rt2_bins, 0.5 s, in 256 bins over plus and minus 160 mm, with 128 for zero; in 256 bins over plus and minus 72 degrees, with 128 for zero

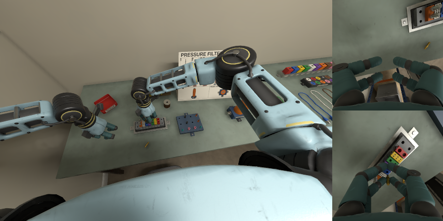R 414 31 91, -3 1 -100, -77 -64 1, 0, tips 19 -7 131, 19 6 130, -19 11 131, -19 -10 131. L 342 226 137, 0 0 -100, -29 -96 0, 18, tips 19 17 109, 19 -18 109, -19 -17 109, -19 17 109. Base. Head -11 58. Camera 121 -11 623, 51 -10 -85, -19 -98 0

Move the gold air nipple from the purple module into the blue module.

0 128 128 123 128 128 128 255 128 128 128 128 128 128 128 128 128 128 128 128 128 128 128 128 128 128 212 128 128 128 128 128 128 128 128 128 128 128 128 128 128 128 128 128
